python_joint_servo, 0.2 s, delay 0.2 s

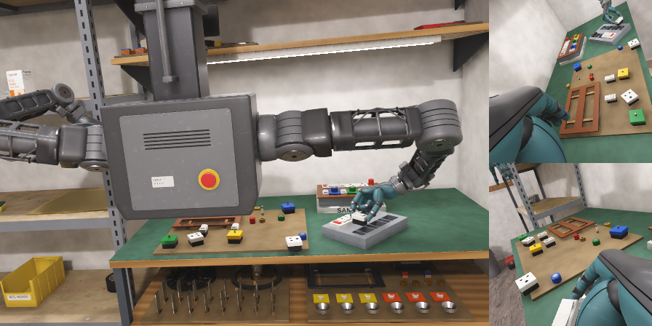R joints 53 95 -85 93 153 -78 -59, 293 -438 93, -55 52 -65, 68 73 1, 26, tips 15 17 124, 14 72 125, 7 45 63, -10 43 56. L joints 63 117 -46 127 136 -70 -46, 321 382 329, 1 1 -100, -51 86 0, 96, tips 15 12 123, 21 -106 124, 4 -106 125, -13 -107 122. Torso joints 378. Base. Camera -924 -256 538, 97 13 -21, 12 -99 -8
right.servo_j([0.928, 1.667, -1.492, 1.616, 2.673, -1.363, -1.022])
right.gripper.move(0.026)
right.move_thumb(0.015, 0.017, 0.124)
right.move_index(0.014, 0.072, 0.125)
right.move_middle(0.007, 0.045, 0.063)
right.move_ring(-0.010, 0.043, 0.056)
left.servo_j([1.099, 2.036, -0.811, 2.217, 2.378, -1.228, -0.807])
left.gripper.move(0.096)
left.move_thumb(0.015, 0.012, 0.123)
left.move_index(0.021, -0.106, 0.124)
left.move_middle(0.004, -0.106, 0.125)
left.move_ring(-0.013, -0.107, 0.122)
torso.move(0.378)
base.move(0.000, 0.000, 0.000)

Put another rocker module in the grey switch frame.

right.servo_j([0.905, 1.638, -1.514, 1.582, 2.686, -1.346, -1.060])
right.gripper.move(0.011)
right.move_thumb(0.016, 0.029, 0.122)
right.move_index(0.016, 0.059, 0.123)
